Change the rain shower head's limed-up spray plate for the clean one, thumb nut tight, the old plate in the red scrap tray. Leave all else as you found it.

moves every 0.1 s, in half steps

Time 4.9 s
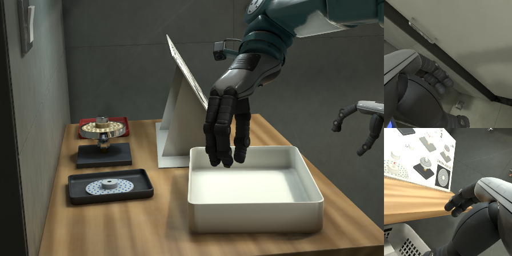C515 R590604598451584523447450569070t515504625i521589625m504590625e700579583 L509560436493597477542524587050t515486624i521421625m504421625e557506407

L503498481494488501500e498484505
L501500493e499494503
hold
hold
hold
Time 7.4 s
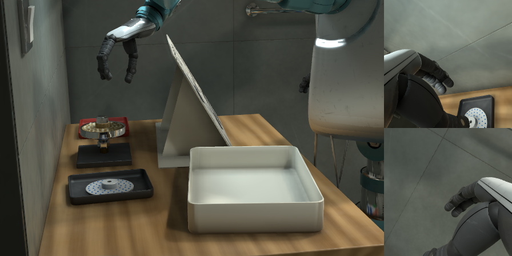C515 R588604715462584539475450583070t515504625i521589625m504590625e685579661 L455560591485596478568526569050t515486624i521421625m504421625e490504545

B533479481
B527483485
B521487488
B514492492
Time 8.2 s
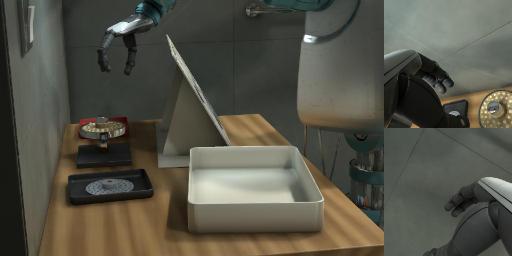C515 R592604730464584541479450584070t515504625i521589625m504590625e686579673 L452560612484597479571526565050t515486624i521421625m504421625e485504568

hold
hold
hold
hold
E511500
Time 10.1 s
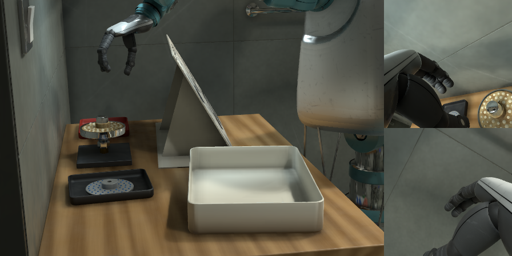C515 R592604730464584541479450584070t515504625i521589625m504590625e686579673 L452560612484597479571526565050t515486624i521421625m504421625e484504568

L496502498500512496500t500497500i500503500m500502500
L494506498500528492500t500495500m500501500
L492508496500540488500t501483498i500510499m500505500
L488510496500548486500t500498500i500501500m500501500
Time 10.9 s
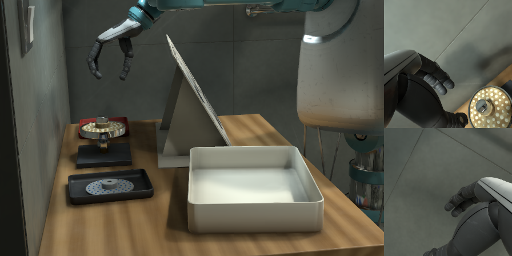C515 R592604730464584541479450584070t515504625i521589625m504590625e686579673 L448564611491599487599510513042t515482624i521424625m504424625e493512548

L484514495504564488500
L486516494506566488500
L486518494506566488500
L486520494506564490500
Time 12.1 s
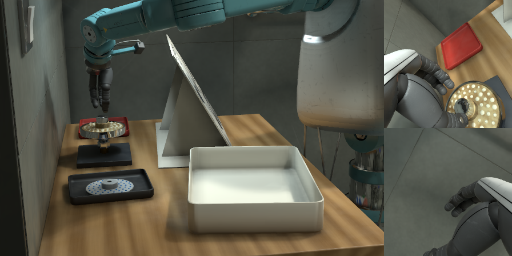C515 R592604730464584541479450584070t515504625i521589625m504590625e686579673 L443583609500600500531500405043t515482624i521424625m504424625e500519540

L500530502500536500500
L500522500500526500500
L500514500500514500500
L500506500500506500500
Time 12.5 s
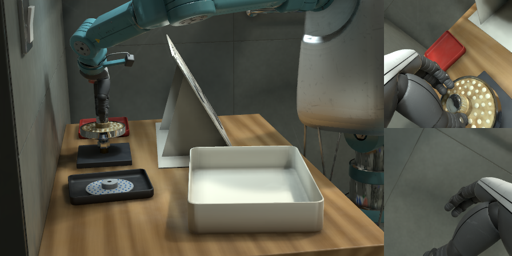C515 R592604730464584541479450584070t515504625i521589625m504590625e686579673 L443588609500600500511500401043t515482624i521424625m504424625e496516545

hold
hold
L502504496t500498500i500503500m500502500
L502508494t500492500i500508500m500508500
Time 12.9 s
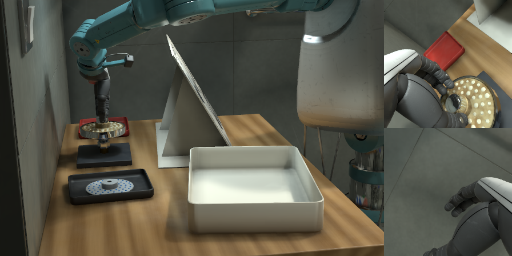C515 R592604730464584541479450584070t515504625i521589625m504590625e686579673 L443588609500600500511500401042t515482624i521425625m504424625e496516545

Lt500489500i500512500m500511500
Lt500489500i500510500m500511500
L500500500500498500500t500497500i500502500m500501500
L500500500500492500500t501492498i500505498m500501499
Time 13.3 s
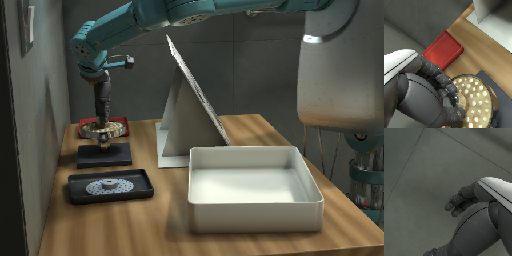C515 R592604730464584541479450584070t515504625i521589625m504590625e686579673 L443589608500600500511500401024t515473625i521435626m504434626e496516544

L500502500500476500500t501485496i499509497m500503498
L500502500500458500500t501485495i499510497m500505498
Re500500500 L500500500500444500500t501489497i499508498m500505499e521500473
L500500500500438500500
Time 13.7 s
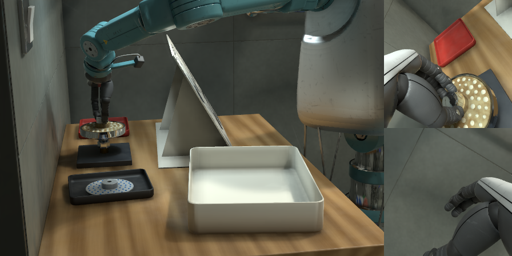C515 R592604730464584541479450584070t515504625i521589625m504590625e686579673 L443589608500600500537500407021t515471624i521435625m504434625e499517540

L500500500500436500500t502488497i500510498
L500500500500434500500t502486496i500511497m501506498
L500500500500432500500t502485496i499512497
L500502500500430500500i499512496
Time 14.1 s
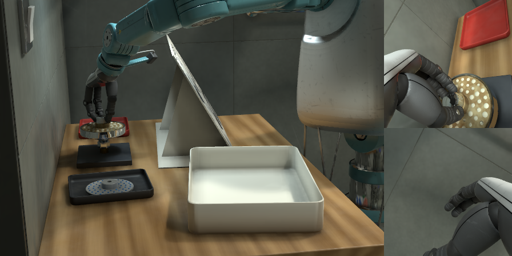C515 R592604730464584541479450584070t515504625i521589625m504590625e686579673 L443589609500600500575500434021t515470624i522435625m504434625e501517538

L500500500500422500500
L498500498500414500500
L498500498500406500500
L500500498498400500500
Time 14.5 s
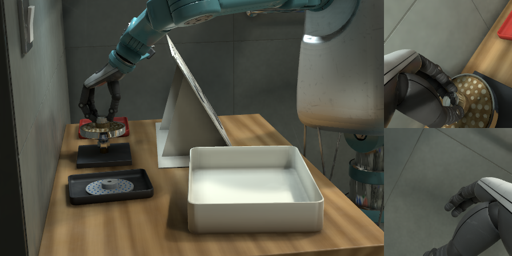C515 R592604730464584541479450584070t515504625i521589625m504590625e686579673 L442589609500600501599500487021t515471624i522435625m505434625e497516543

L500500498498398500500
L500500498498398498500e451486582
L500500496500398498500
L500500496498398500500
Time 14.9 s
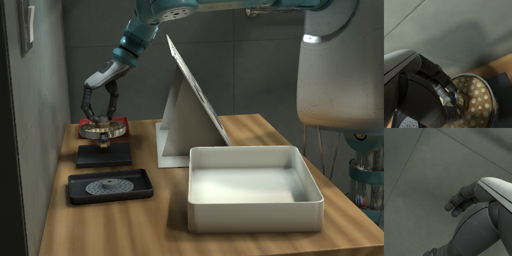C515 R591604730464584541479450584070t515504625i521589625m504590625e686579673 L442589609500600501582499557021t516471624i522436625m505434625e487514559

L502500496498398500500
L502500496498400498500e477500579
L502500498498414498500
L502500498498436500500
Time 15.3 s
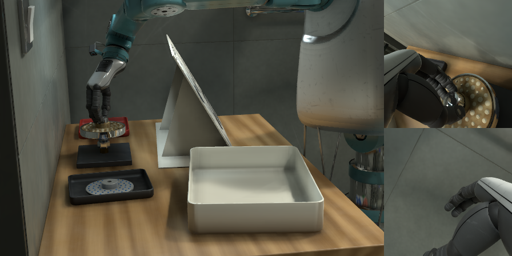C515 R591604730464584541479450584070t515504625i521589625m504590625e686579673 L442589609500600500527500596021t516471624i522436625m505435625e482514575

L504500498500462500500e495496528
hold
L502500498500496498500
hold
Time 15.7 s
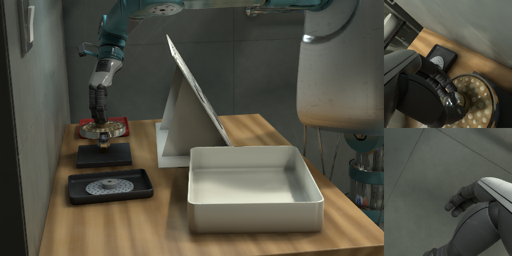C515 R591604730464584541479450584070t515504625i521589625m504590625e686579673 L442589609500600500510500600021t517471624i522436625m505435625e482514579

Lt500483495
L504500498500502500500t500489497i499507498m500503499
L504500498500504500500t500497500i500502500m500501500
L502500498500512500500t500501500i500499500m500499500
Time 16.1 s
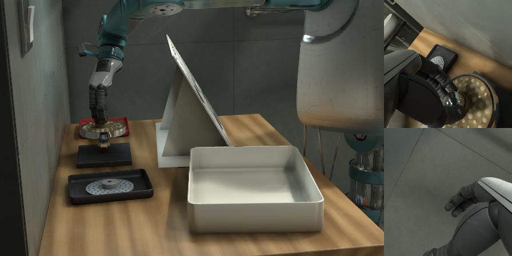C515 R591604730464584541479450584070t515504625i521589625m504590625e686579673 L442589609499600500510500599022t517472624i522435625m505435625e482514579

L502500500500526498500t500501500i500499500m500498500
L502500500502546498500t499501500i500498500m500497500
L500500500502574500500t499502500i500498500m500497500
L500500500502596500500t499504500i500496500m500497500
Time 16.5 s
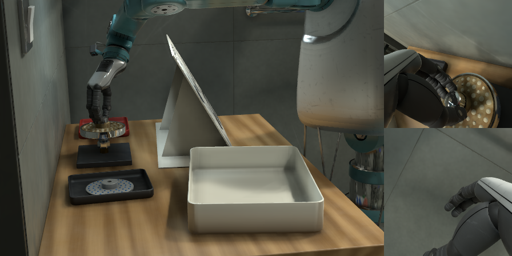C515 R591604730464584541479450584070t515504625i521589625m504590625e686579673 L442589608500600500542500591027t517474625i522433626m505432625e483513572

L502500500500606500500
L502500502500608500500m500498500
L502500502500608500500t499501500i499499500
L500500500502608500500
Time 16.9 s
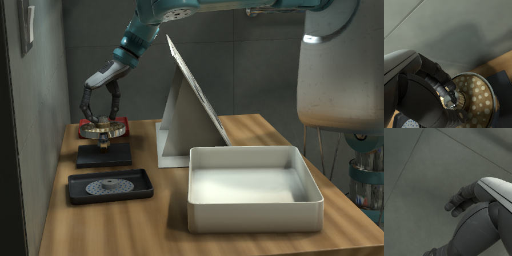C515 R592604730464584541479450584070t515504625i521589625m504590625e686579673 L442589609500600499593500536033t516477625i522429626m505430625e490515554

L500500498502608500500
L500500498502604500500
L500498498502594500500t499500500
L500500498502586500500
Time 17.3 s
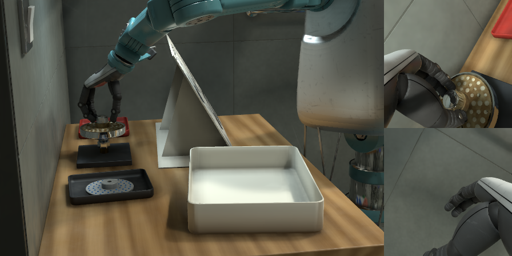C515 R592604730464584541479450584070t515504625i521589625m504590625e686579673 L443589609500600499593499464033t516478625i521429626m505429625e499516540

L500500498502578500500
L498498498502570500500
L496498500502566500500
L498500500500566500500t500495500i500505500m500503501
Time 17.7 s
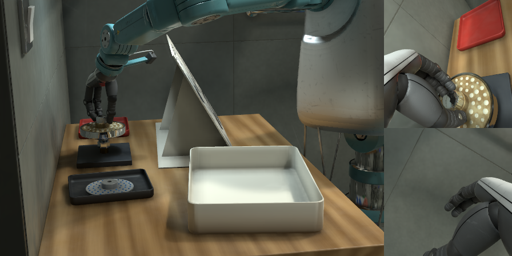C515 R592604730464584541479450584070t515504625i521589625m504590625e686579673 L443589608500600499562499422033t515478625i521429626m505429625e501516538

L498500500500568500500t500494500i500506500m500504501
L500500500500570500500t500494500i500506500m500505500
L500500500502566500500t500495500i500501500m500506500
L500500500502556500500t500497499i500504499m500501499
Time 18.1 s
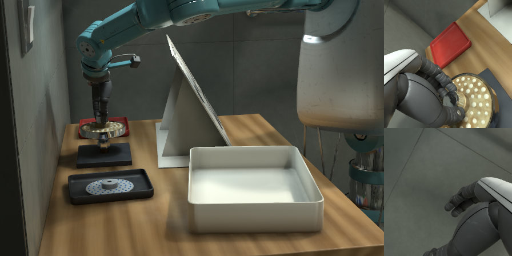C515 R591604730464584541479450584070t515504625i521589625m504590625e686579673 L443589608500600500519500402024t515472625i521433626m504433626e497516543

L500498500500542500500t501491497i499508497m500503498
L502500500500522500500t501484494i499512496m500505497
L502498500500500500500t501483495i499512497m500506498
L500498500500474500500t500489497i500508498m500503499
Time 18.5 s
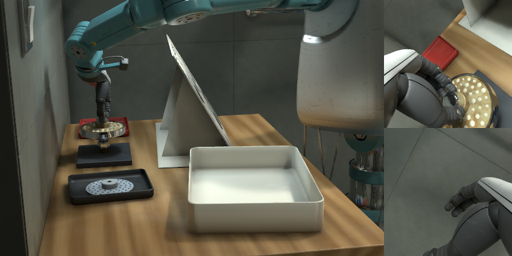C515 R591604730464584541479450584070t515504625i521589625m504590625e686579673 L443589608500600500502500400021t516471624i521435625m504434625e494516546

L500498500500456500500
L500498500500444500500m500504499
L500500500500436500500
L500498500500434500500t502486496i499510497m500505498
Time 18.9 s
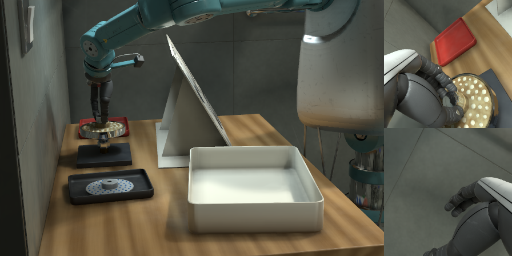C515 R592604730464584541479450584070t515504625i521589625m504590625e686579673 L443589608500600499538499408021t514471624i522435625m504434625e499516541

L500498500500434500500t503484496i499511497
L500500500500436500500t503484495m500506498e512502488
L500498500500436500500
L500500500500430500500i499512496
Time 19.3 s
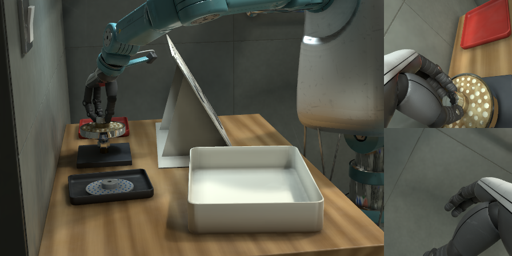C515 R592604730464584541479450584070t515504625i521589625m504590625e686580673 L443589609501600500575499434021t514470624i522434625m504434625e501516538

L500500500500422500500
L498498500500414500500
L498498500500406500500
L498498500500398500500e456500561
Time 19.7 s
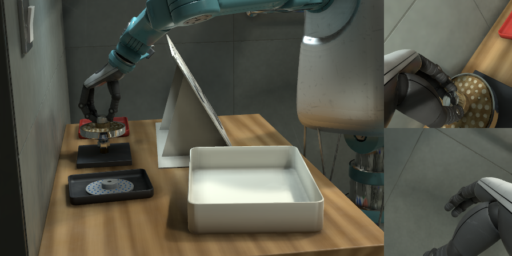C515 R591604730464584541479450584070t515504625i521589625m504590625e686579673 L443589609501600500599499489021t515470624i522435625m503434625e497516543

L498498500498394500500e449496574
L498498498498394500500
L498498498498394500500e457494589
L500498498498394500500
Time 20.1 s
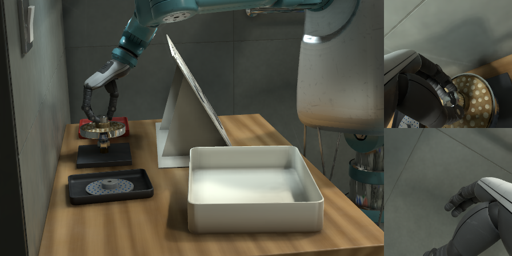C515 R591604730464584541479450584070t515504625i521589625m504590625e686579673 L442589609501600501580499560021t515471624i522435625m504435625e487515560

L500498498498394500500
L500498498498400500500
L502498498498420500500
L502498498500446500500e493502536
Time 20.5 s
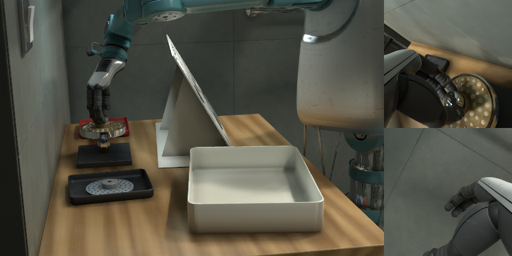C515 R591604730464584541479450584070t515504625i521589625m504590625e686579673 L442589609500600500522500597021t515471624i522435625m504435625e482517575

L502498498500472500500
hold
hold
Lt501484495i499511497m501504499
L502498498500504500500t500492498i499505499m500502499
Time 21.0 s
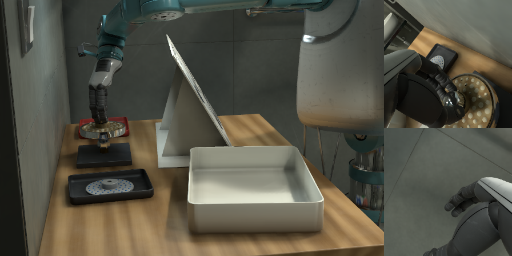C515 R591604730464584541479450584070t515504625i521589625m504590625e686579673 L442589609500600500509500600021t516471624i522435625m504435625e482517578

L502498498500510500500t500501500i500499500m499500500
L502498498500524500500m500499500
L502498500500542500500t500501500i500499500m500498500
L500500500500570500500t499501500i500498500m500497500
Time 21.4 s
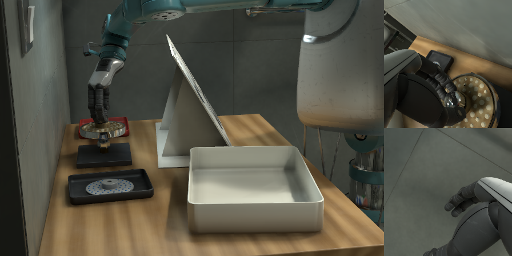C515 R592604730464584541479450584070t515504625i521589625m504590625e686579673 L442589609500600500525500597025t516473624i522433625m503434625e483516575

L500500500502594500500t499502500i500497500m500496500
L502500500502606500500t499503500i500497500
L502500500502608500500m500498500
L502500502502608500500t500502500m500499500
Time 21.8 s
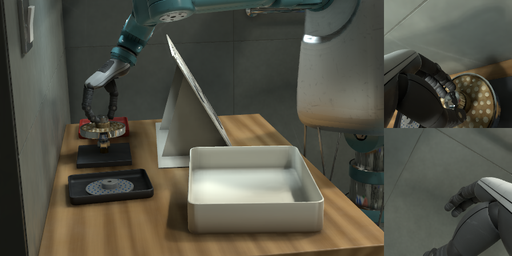C515 R592604730464584541479450584070t515504625i521589625m504590625e686579673 L442589609501600500582500557031t516476624i522430625m503430625e488516559

L502500500500608500500m500499500
L502498500502608500500t500501500
L502498500502606500500m501499500
L500500498502598500500i499499500
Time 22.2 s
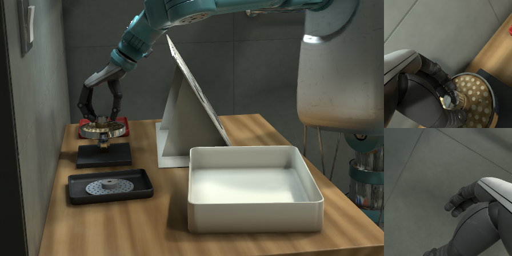C515 R592604730464584541479450584070t515504625i521589625m504590625e686579673 L443589609501600499599499483033t515477624i522429625m504429625e497515543

L500500498502588500500
L500500498502578500500
L498498500502570500500
L498498498502566500500
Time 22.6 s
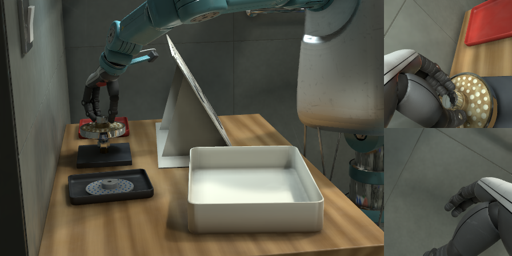C515 R592604730464584541479450584070t515504625i521589625m504590625e686579673 L443589608501600499573499432033t515477624i521429625m504429625e501514538

L498500500502564500500t500498500i500503500m500502500
L498500500502566500500t500495500i500505500m500505500
L498500500500568500500i500505500
L500498500500568500500t500496500i500506500m500505500
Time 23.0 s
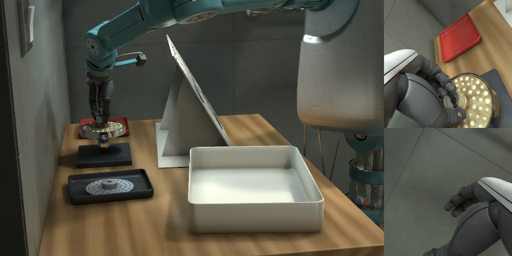C515 R592604730464584541479450584070t515504625i521589625m504590625e686579673 L442589608500600499534499406026t516473624i521432626m504432625e498515541

L502498500502560500500t499496500i500500499m499500500
L502500500502548500500t499500500i500503499m500501500
L500500500500528500500t500493498i500507498m500502499
L500500500500508500500t501486496i500511497m501505498
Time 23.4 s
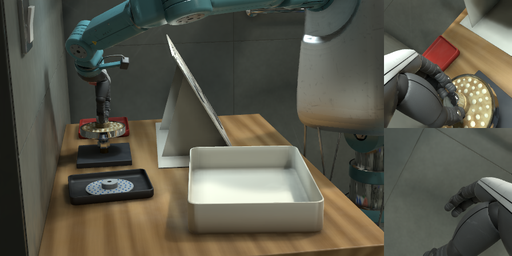C515 R592604730464584541479450584070t515504625i521589625m504590625e686579673 L443589608500600500501500400023t515472624i521434625m504434625e494516547

L500500500500482500500t501482495i500512497m500506498
L500500500498460500500t501485495i499510497
L500500500498446500500t501489497i499508498m500504499
L500500500500438500500
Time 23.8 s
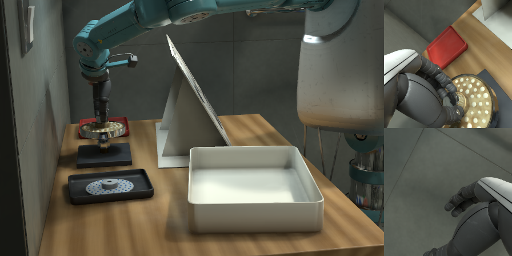C515 R592604730464584541479450584070t515504625i521589625m504590625e686579673 L443589608501600499524499403021t515471624i521435625m504434625e497515543

Re500500500 L500500500500434502500t502488497e525502471
L500500500500434500500t502486496i499510497m500505498
L500500500502436500500t502484495i499511497m500506498
L500500500500436500500i499512497
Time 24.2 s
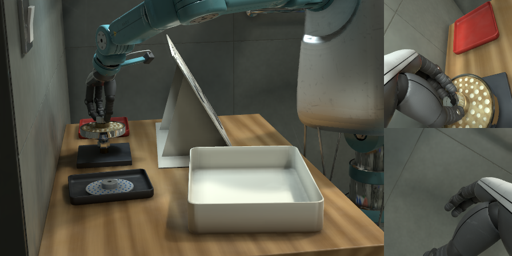C515 R592604730464584541479450584070t515504625i521589625m504590625e686579673 L443589609500600500565500424021t515471624i521435625m504434625e501515538

L500500500500432500500t502484495
L500500500500424500500m501506498
L500500500500418500500
L498500500500408500500
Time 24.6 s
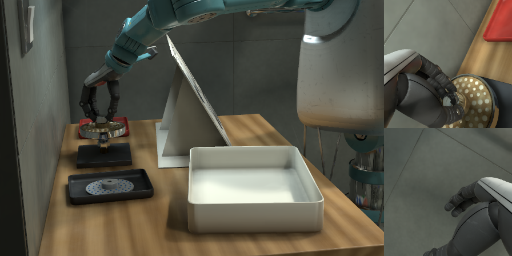C515 R591604730464584541479450584070t515504625i521589625m504590625e686579673 L443589609500600500594500467021t515470624i521435625m504434625e499515540

L498500500498400500500
L498500498498394500500
L498500498498394500500
L500500498498394500500e455500587
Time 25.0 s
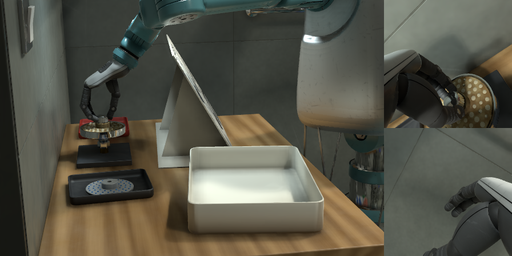C515 R592604730464584541479450584070t515504625i521589625m504590625e686579673 L442589609500600501592500539021t516471624i521435625m504435625e490516553

L500500498500394500500
L500500498500394500500
L500500498498396498500
L500500498498414498500
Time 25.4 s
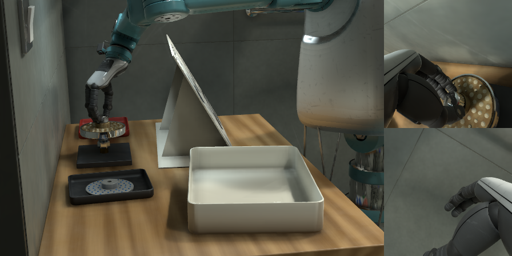C515 R591604730464584541479450584070t515504625i521589625m504590625e686579673 L442589609500600501540500592021t516471624i521435625m504435625e483517571

L502500498498436500500
L502500498500464500500
hold
hold
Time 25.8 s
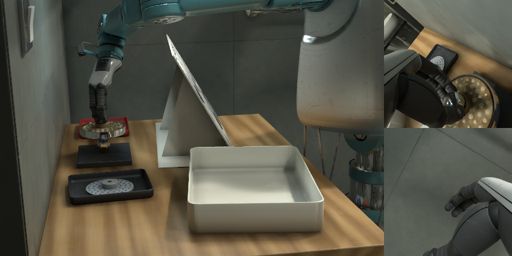C515 R591604730464584541479450584070t515504625i521589625m504590625e686579673 L442589609500600500509500600021t517471624i521435625m504435625e482519577

L502500500500504500500t500485496i500510497m500504499
L502500500500510500500t500494499i500504499m500502500
L502500500500524500500t500501500i500499500m500499500
L502500500502542500500
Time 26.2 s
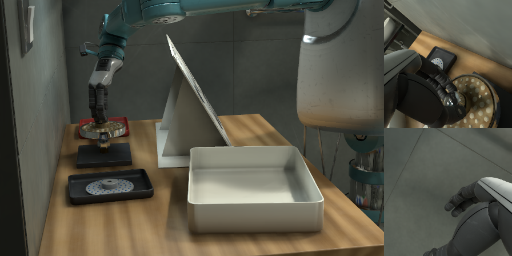C515 R591604730464584541479450584070t515504625i521589625m504590625e686579673 L442589609500600500516500599022t518472624i521434626m504435625e482519576

L500500500502570500500t499501500i499498500m500498500e510486452
L500500500500594500500t499502500i500498500m500497500
L502500500500606500500t499504500i500496500m500496500
L502500500502610500500
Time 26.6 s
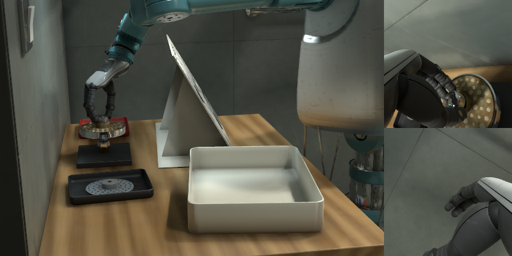C515 R592604730464584541479450584070t515504625i521589625m504590625e686579673 L442589609500600500569500572028t517475624i521431626m504432625e486517563

L502500502502610500500t499502500m500498500
L502500502502610500500t499501500m500498500
L502498500502610500500
L502498498502608502500t499501500
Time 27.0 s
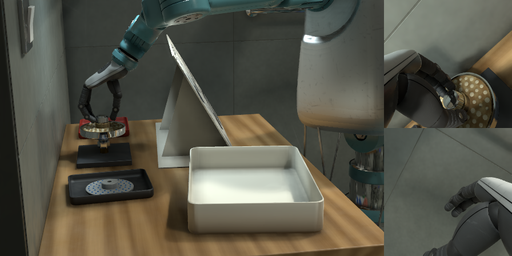C515 R592604730464584541479450584070t515504625i521589625m504590625e686579673 L443589609501600499600499502033t516477624i521429626m504429625e495516546

L502498498502598502500
L500498500502586500500
L498498500502578500500
L498498498502572500500e508502492
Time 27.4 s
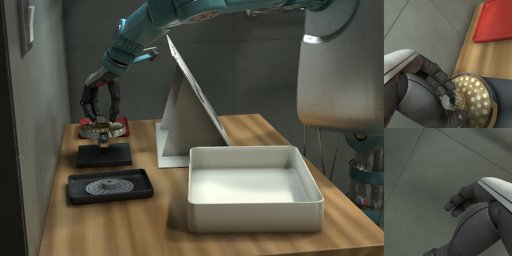C515 R592604730464584541479450584070t515504625i521589625m504590625e686579673 L443589609501600499581499441034t516478624i521429626m504429625e500514539

L498498498502566500500
L498498500502564502500t499498500i500504500m500502500
L498498500500566502500t499495500i500506500m500505500
L500500500500568500500i500506500
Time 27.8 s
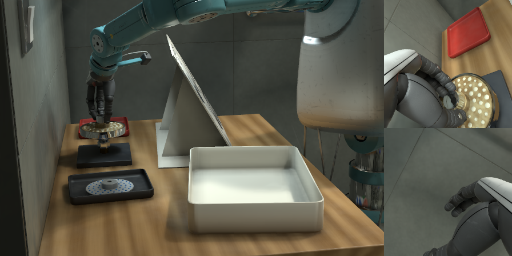C515 R592604730464584541479450584070t515504625i521589625m504590625e686579673 L443589608500600499546499411030t515476624i521431626m504431625e500515539

L500500500500570500500t500495500i500501499m500505500
L502500500502562500500t500496500m500499500
L502500500502548500500t500501500i500503499m501500500
L502500500500526500500t500495498i500507499m500502499
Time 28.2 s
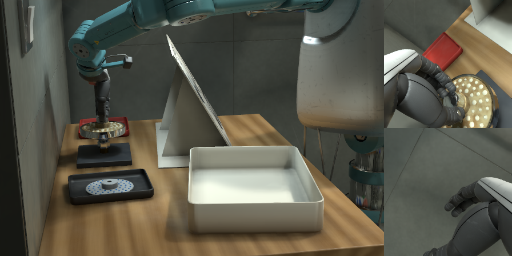C515 R592604730464584541479450584070t515504625i521589625m504590625e686579673 L443589608500600500504500400025t515472625i521432625m504432625e495516545

Lt501488497i500511498m500506499
L500500500498482500500t501486496m500505498
L500500500500460500500t501488497
L500500498500444500500
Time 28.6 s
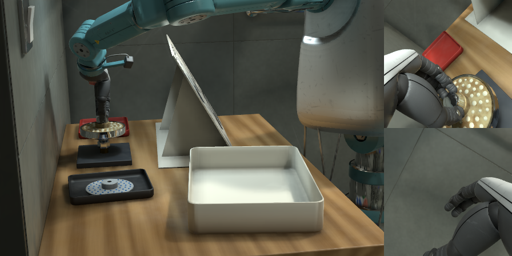C515 R592604730464584541479450584070t515504625i521589625m504590625e686579673 L443589608500600500514500401021t515471624i522435625m504434625e496516544

L500500500500438500500t502487497m500505499
L500500500500436500500t502486496i499510497
L500500500500434500500t502484495i499511497m500506498
Re500498500 L500500500500434500500t502484495i499512497m500507498e512502486
